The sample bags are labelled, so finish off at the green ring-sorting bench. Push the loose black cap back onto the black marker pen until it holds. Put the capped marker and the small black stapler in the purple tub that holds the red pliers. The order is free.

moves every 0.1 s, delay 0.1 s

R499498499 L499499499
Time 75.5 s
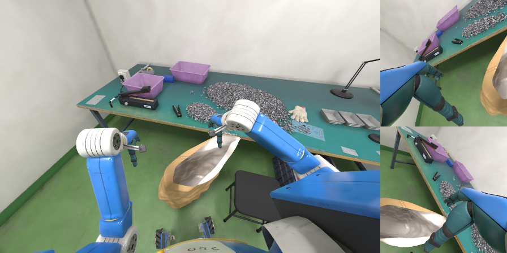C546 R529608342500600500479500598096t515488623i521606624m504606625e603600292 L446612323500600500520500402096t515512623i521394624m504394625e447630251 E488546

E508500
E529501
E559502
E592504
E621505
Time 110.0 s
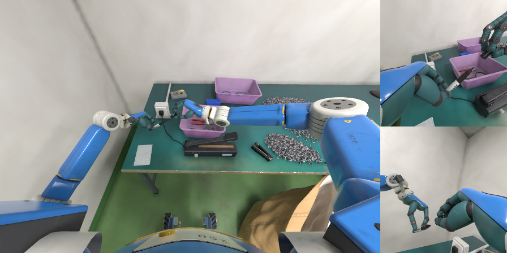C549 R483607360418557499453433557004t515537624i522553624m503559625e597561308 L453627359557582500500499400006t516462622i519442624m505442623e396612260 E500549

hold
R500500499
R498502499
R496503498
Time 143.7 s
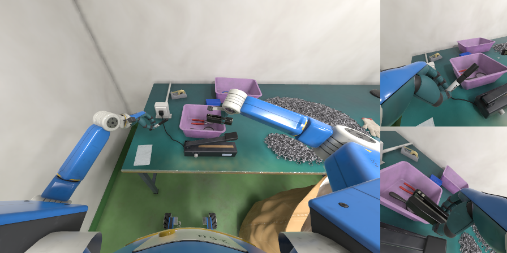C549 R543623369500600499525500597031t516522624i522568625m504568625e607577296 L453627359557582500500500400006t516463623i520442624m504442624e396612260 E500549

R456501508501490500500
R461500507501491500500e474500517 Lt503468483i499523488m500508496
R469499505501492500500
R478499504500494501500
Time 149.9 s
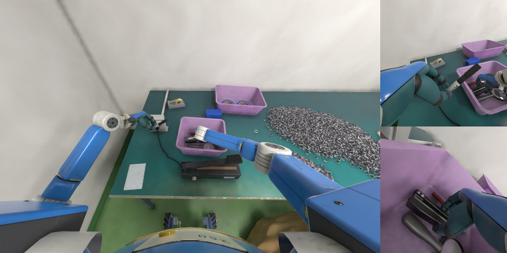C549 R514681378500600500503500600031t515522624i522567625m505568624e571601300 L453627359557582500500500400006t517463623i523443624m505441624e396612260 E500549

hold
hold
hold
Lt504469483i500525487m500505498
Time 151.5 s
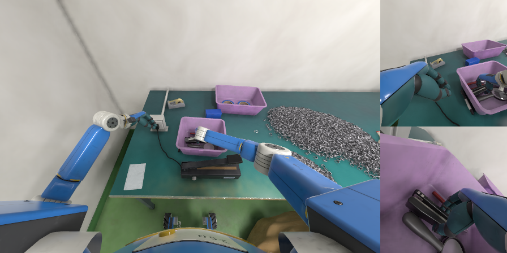C549 R515682377500600500503500600031t515522624i522567625m504568625e571602299 L453627359557582500500500400000t516458625i521446626m504449626e396612260 E500549

Lt502479491i499513493m500506496
Lt502480491m500505497
R500498499t502519495i499486496m500494498 Lt501488495i498508497m500503499
Rt501508499i499494499m500497500 Lt500497498i499503499m500499500
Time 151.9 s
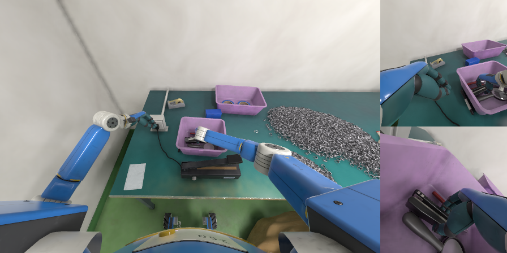C549 R514682377500600500503500600031t515522624i522567625m504568625e571602299 L453627359557582500500500400000t515454623i522447625m504452624e396612260 E500549

Rt500499500i500501500m500501500 Lt500501500i499501500m500499501
Rt500497500i500503500m500503500 Lt499500499
R501498499t500497500i501505500m500505500 Li500502499
Rt500492500i500512500m500512500
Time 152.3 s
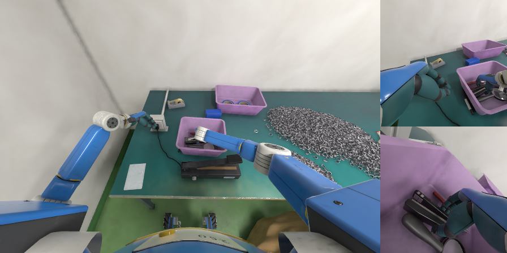C549 R514682378500600500503500600038t515517625i522570626m504570625e571602300 L453627359557582500500500400000t515456623i522446626m504451625e396612260 E500549

Rt500492499i500513499m500512500
Rt500495499i499508499m500507500
Rt500500499i499502500
R501498499t500502500 Lm500500499
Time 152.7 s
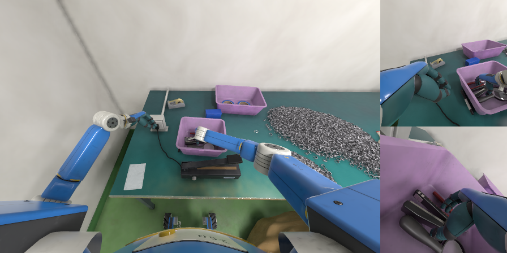C549 R514682378500600500503500600057t515510624i522583625m504582625e571602300 L453627359557582500500500400000t515456623i522447625m504451625e396612260 E500549

R501496499
R501493499i500499500
R500489499
R500486498
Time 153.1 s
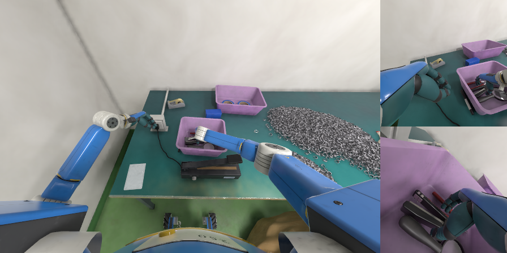C549 R514681378500600500503500600055t515512624i521582625m504582625e572601300 L453627359557582500500500400000t515456623i522446625m504451624e396612260 E500549

R501483498
R501487499 Li499502499
R501492499
Lt500497499i499503499
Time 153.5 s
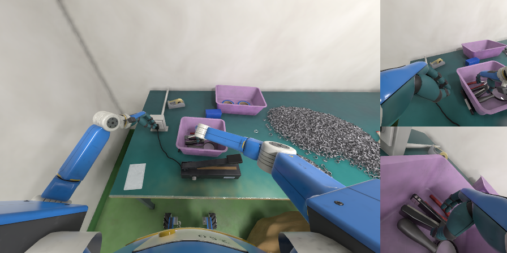C549 R514676378500600500503500600055t515512624i521581625m504582625e574600300 L453627359557582500500500400000t515456623i522446625m504451624e396612260 E500549

hold
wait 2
R501491499
R501481499
R502468499
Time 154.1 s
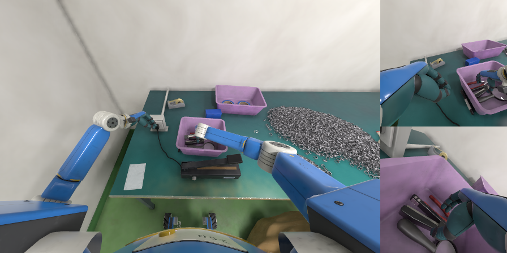C549 R514675377500600500503500600055t515512624i521581625m504582625e575599300 L453627359557582500500500400000t515456623i522447625m504451624e396612260 E500549

R503460499e514484507
R503452499e515479509
R503447499
R505447496
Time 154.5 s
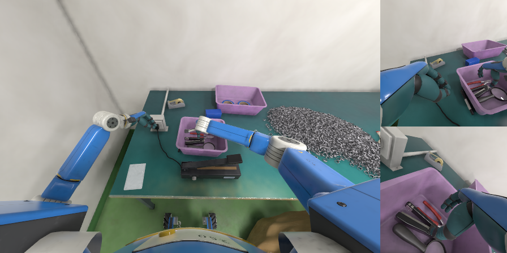C549 R515661377500600500503500600055t515512624i521581625m504582625e580594303 L453627359557582500500500400000t515456623i522447625m504451624e396612260 E500549

R509450493
R516456488
R523460484e529481496
R530466478
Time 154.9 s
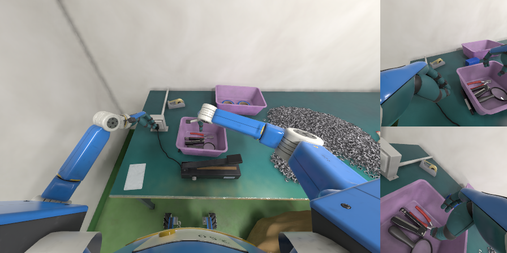C549 R518641375500600500503500600055t515512624i521581625m504582625e588587304 L453627359557582500500500400000t515456623i522447625m504451624e397612260 E500549

R535470474500499500500 Li500502499
R539474471
R540475471499499500500
R540475470 Lt500498500
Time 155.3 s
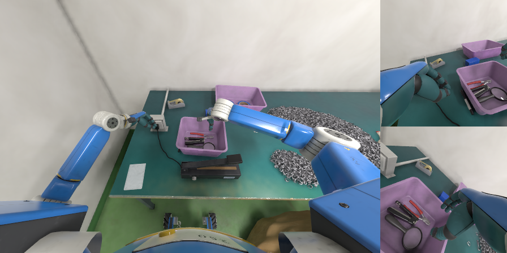C549 R530629366500600501502499600055t515512624i521581625m504582625e603580298 L453627359557582500500500400000t515456623i522446625m504450624e396612260 E500549

R540474470
R540474470e538472469
R539473471500499500500
R539473471 Lt500498499i500503500
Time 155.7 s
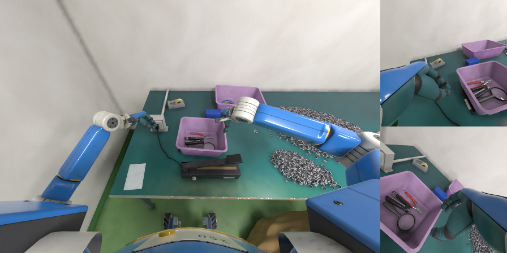C549 R546620355499600500502500600055t515512624i521581625m504582625e618572286 L453627359557582500500500400000t515456624i522446625m504450624e396612260 E500549

R539473471
R539474471499499500500
R538474472
R535475473
